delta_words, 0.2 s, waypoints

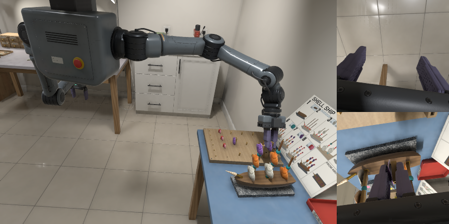R 458 527 660, 1 88 -47, 100 0 4, 16. L -620 720 1369, 0 100 0, -97 0 25, 94. Base. Camera 1430, 3 51 86, 100 -6 0

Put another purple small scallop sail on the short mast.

R right 30 up 60 near 70 ccw 2 close 16 L up 1 B500501500
